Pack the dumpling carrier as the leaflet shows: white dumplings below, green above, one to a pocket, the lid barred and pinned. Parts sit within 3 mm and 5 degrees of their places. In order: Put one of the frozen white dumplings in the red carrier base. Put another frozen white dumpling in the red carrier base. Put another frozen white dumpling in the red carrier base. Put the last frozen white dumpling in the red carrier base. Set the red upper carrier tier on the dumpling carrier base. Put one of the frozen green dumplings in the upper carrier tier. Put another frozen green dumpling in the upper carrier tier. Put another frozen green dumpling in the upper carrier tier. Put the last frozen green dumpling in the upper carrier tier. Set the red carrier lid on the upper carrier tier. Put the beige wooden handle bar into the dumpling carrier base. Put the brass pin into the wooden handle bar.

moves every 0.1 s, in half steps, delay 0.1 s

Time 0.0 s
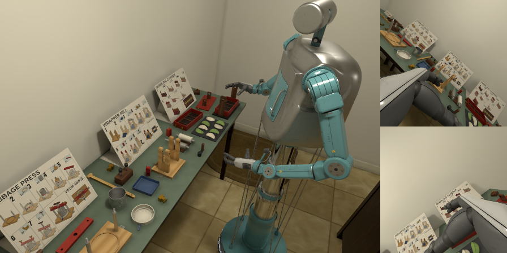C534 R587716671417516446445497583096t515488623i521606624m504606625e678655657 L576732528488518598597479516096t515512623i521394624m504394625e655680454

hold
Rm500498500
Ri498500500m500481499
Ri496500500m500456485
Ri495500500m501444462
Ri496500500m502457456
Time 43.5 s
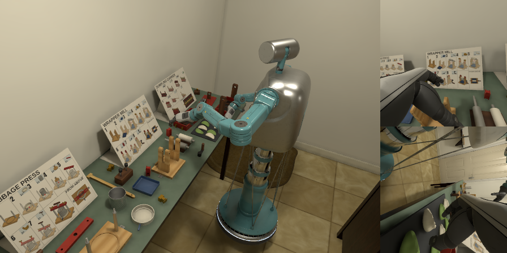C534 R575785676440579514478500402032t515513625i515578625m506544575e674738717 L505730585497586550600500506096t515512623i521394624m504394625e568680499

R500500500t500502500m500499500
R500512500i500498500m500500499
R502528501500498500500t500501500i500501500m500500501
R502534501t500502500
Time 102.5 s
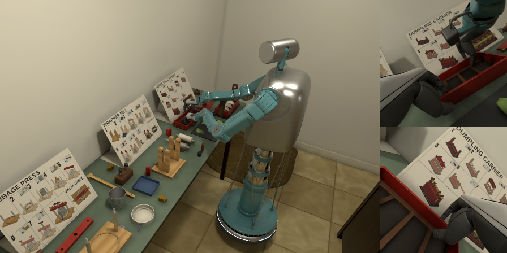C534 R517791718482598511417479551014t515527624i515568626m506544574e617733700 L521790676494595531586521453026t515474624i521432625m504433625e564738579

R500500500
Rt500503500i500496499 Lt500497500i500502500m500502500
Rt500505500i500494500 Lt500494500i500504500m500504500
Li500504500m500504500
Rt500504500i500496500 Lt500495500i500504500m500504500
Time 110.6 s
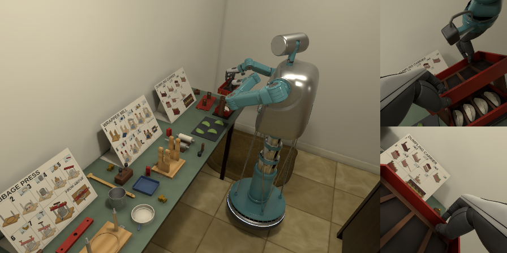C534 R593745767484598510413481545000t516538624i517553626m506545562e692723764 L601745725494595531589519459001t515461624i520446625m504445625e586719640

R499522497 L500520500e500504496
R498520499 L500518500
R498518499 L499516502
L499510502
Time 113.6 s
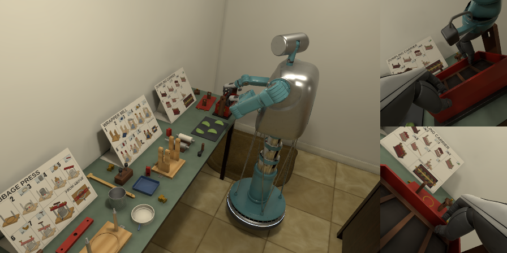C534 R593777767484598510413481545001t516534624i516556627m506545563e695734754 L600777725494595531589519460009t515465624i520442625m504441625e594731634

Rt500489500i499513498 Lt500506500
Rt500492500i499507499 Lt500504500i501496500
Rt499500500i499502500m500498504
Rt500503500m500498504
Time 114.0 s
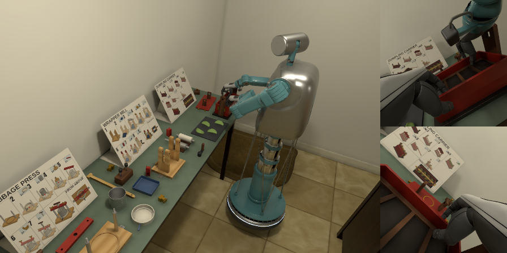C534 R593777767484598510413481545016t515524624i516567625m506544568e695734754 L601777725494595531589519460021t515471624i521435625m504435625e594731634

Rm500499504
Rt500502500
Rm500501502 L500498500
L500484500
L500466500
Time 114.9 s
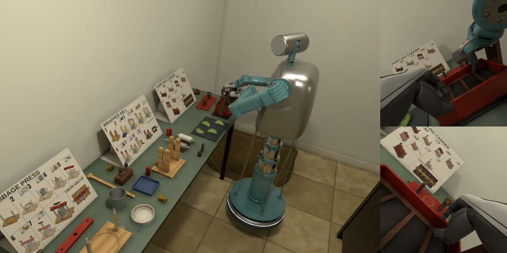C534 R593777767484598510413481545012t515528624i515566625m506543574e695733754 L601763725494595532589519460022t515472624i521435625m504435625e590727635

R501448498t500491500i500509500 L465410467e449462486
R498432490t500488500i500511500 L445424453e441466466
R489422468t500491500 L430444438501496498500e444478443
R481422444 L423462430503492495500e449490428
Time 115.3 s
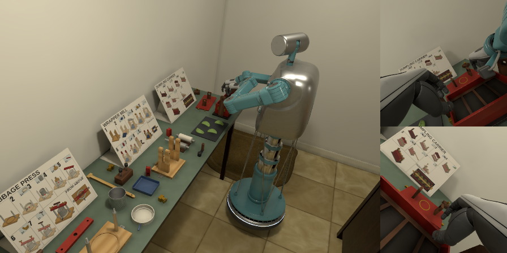C534 R593767766483598510413480545023t515521624i515573625m506544574e695731757 L594747719494595532589519460022t515472624i521435625m504435625e581721632

R475428425 L421478425504486491500e458496419
R470438416501498498500 L420486422505482489500e465500413
R470448409502488496500 L421490420507480490500e474500409
R468458403504476496500 L425494418508478488500e479500407
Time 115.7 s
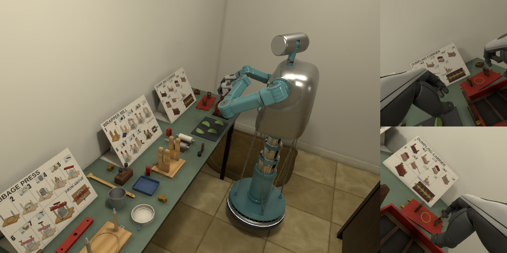C534 R587750750484598511412481544030t515516624i515577625m506544574e680733755 L575741701497594535594514470022t515472624i521435625m504435625e570720610

R468470399508460493500 L428496415511478487500e486500403
R467482396512446490500 L429498413510478489500e494498401
R466492398513438491500 L430498411510478489500e501492400
R468502399515434492500 L434496409510478489500e505486400
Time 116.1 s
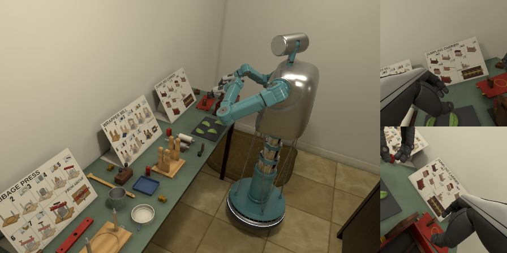C534 R580744728486598513402484512030t515516624i515577625m506544574e666732752 L560740683499591541599508486022t515472624i521435625m504435625e569719589

R473514402516432495500 L439496407511478492500e511482398
R474522404517430497500 L440496405511480492500e515476398
R476530410518430500500 L443494404508484493500e520466398
R477538412517432502500 L445492403506488496500e524456398
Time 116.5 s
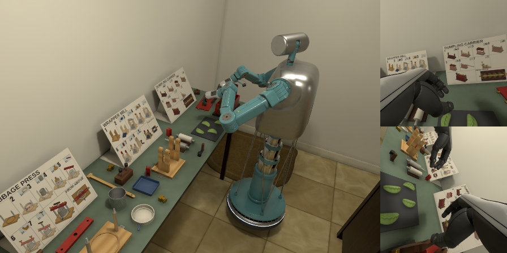C534 R574748708482597518408490462030t515516624i515577625m506544574e656730750 L547739664498588548600501502022t515472624i521435625m504435625e572714567

R479544413516432504500 L451488402
R479552416517432506500 L453486401501498498500
R481558417516434508500 L459482399
R480566419513436509500 L462480398
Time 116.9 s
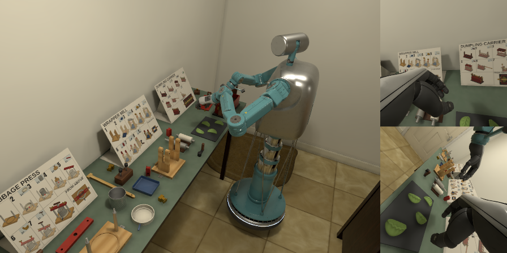C534 R569758689470594518438496422030t515516624i515577625m506544574e649730745 L536736643497587550600500506022t515472624i521435625m504435625e579701546

R481572421511444510500 L467476401
R484576425509454509500 L474476409
R486576430506472505500 L483478427
R486572439501488503500 L488484447
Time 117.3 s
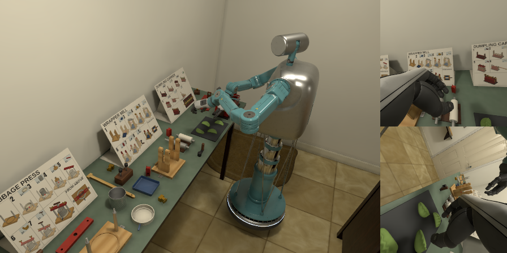C534 R564773673458590512472500404030t515516624i515577625m506544574e642731736 L530731623497587550600500506022t515472624i521435625m504435625e589684533

R490560453 L494492472
R496544469 L500498491
R498522486
R500508496
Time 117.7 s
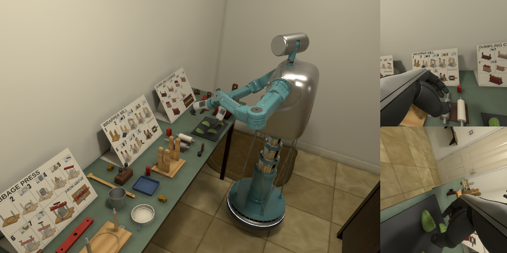C534 R562784664458590511474500403030t515516624i515577625m506544574e641734729 L529730618497587550600500506022t515472624i521435625m504435625e591680532

L500500500
hold
R500502500
R500516500
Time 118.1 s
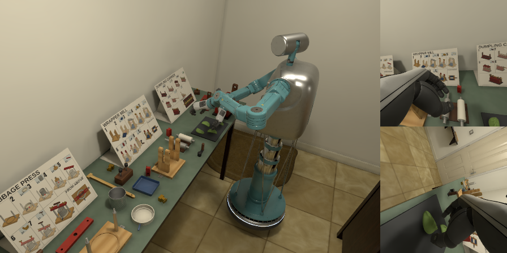C534 R562785663458590511474500403030t515516624i515577625m506544574e641734728 L529730618497587550600500506022t515472624i521435625m504435625e591680532

R500530500500498500500
R500534500
R500532500501498498500
R500526500
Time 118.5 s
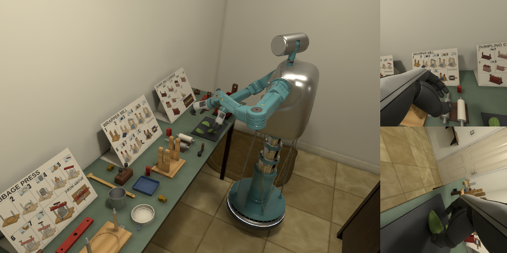C534 R562791663458590511475500403030t515516624i515577625m506544574e641735727 L529730618497587550600500506022t515472624i521435625m504435625e591680532

R500518500
R500510500
hold
hold
hold
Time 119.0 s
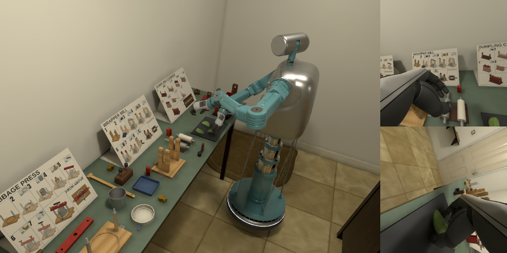C534 R562793663458590511475500403030t514516624i515577625m506544574e641735725 L529730618497587550600500506022t515472624i521435625m504435625e591680532

R502502501
R502500501t501504500i500498500
Rt501506500i500496500
hold
Rt500505500i500496500
Rt500504500i500496500
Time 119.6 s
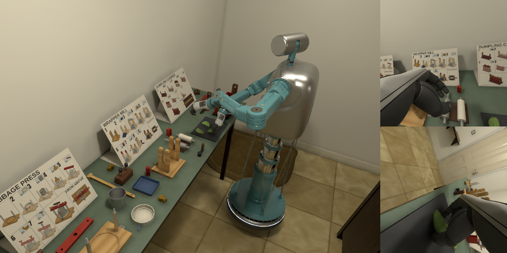C534 R563793663458590511475500403024t515520624i515574625m506544574e641735726 L529730618497587550600500506022t515472624i521435625m504435625e591680532

Rt501500500i501500500
Rt501503500i501497500m500500499
Rt501503499m500500497
Rt500504499i500496499
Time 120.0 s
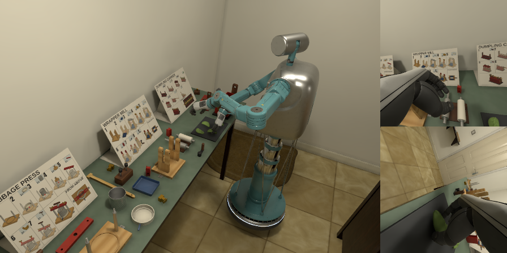C534 R562793663458590511475500403023t515521625i515574625m506544573e641735726 L529730618497587550600500506022t515472624i521435625m504435625e591680532

Rm500500497
R500500500m500500497
R500494500i500496500
R500484500
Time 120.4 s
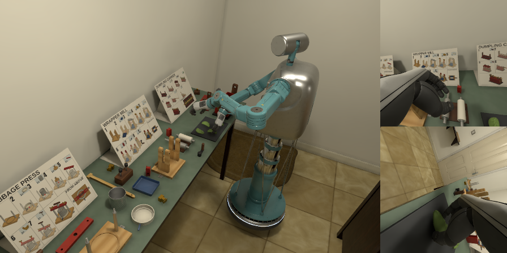C534 R563793663458590511475500403022t515521624i515573625m506544570e641735726 L529730618497587550600500506022t515472624i521435625m504435625e591680532

R499470502
R503456504
R519448521
R536446540
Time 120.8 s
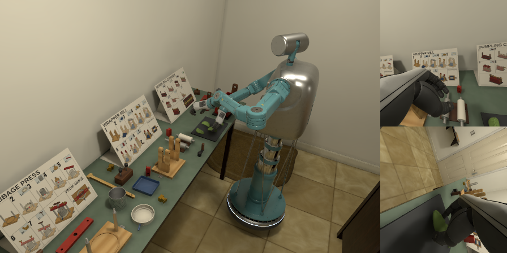C534 R563786664458590511475500403022t515521624i515573625m506544569e642734730 L529730618497587550600500506022t515472624i521435625m504435625e591680532

R556450553
R572454556499502502500
R580460560499506502500
R581464563498510499500
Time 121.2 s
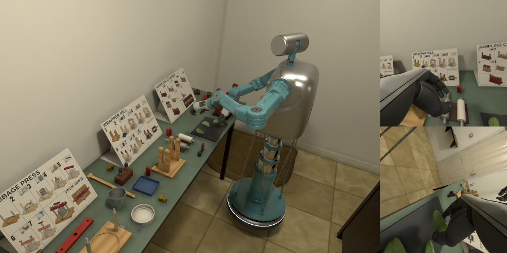C534 R576775675457590511474500403022t515521624i515573625m506544569e654733745 L529730618497587550600500506022t515472624i521435625m504435625e591680532

R578470568498510499500
R573472572497510501500
R565474580497512501500
R556476589498512499500
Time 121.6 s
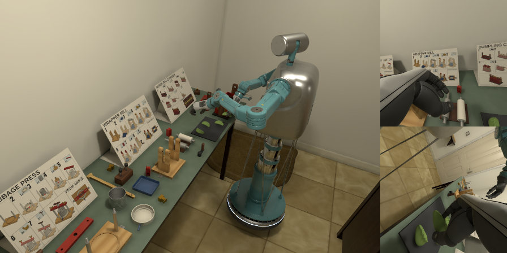C534 R592769690457590513467498406022t515521624i515573625m506544569e672728759 L529730618497587550600500506022t515472624i521435625m504435625e591680532

R541478597498512499500
R526482600497512501500
R504488603497510501500
R487492603497508501500
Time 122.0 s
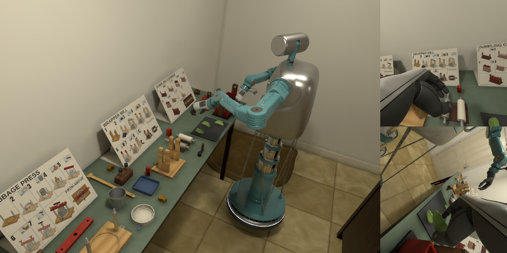C534 R600764710458590515459496409022t515521624i515573625m506544569e686716769 L529730618497587550600500506022t515472624i521435625m504435625e591680532

R466500595500508500500
R455510581500506500500
R454518555
R462520530
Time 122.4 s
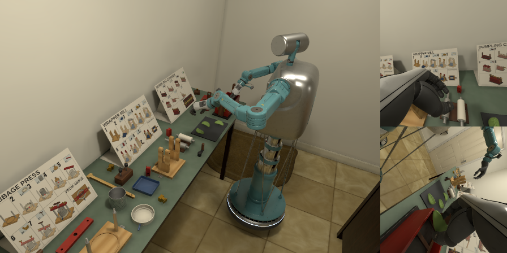C534 R593765729459590516455495411022t515521624i515573625m506544569e685711772 L529730618497587550600500506022t515472624i521435625m504435625e591680532

R479512512
hold
R500502500
hold
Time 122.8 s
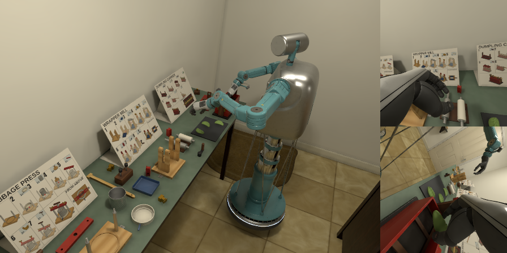C534 R589767732459590516455495411022t515521624i515573625m506544569e683712771 L529730618497587550600500506022t515472624i521435625m504435625e591680532

R500504500
R503518499500502500500
R504534497500504500500
R504542497
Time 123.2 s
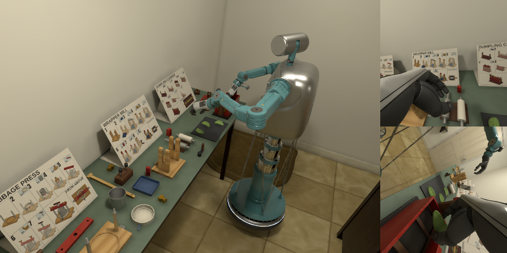C534 R589770732459590516454495411022t515521624i515573625m506544569e683714770 L529730618497587550600500506022t515472624i521435625m504435625e591680532

R500538500
R500530500
R500522500i501497500
R502514501t500501500i500499500
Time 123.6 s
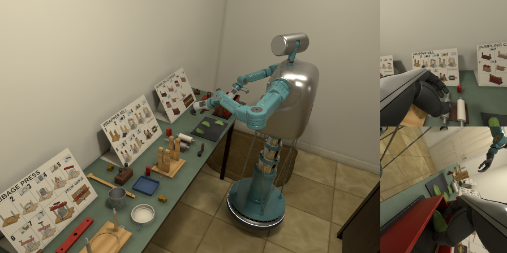C534 R590777731459590517453495412022t515521624i515573625m506544569e683716769 L529730618497587550600500506022t515472624i521435625m504435625e591680532

Rt500499500i500501500
R500500500t500496500i500504500m500500501
Rm500500502
Rm500500504
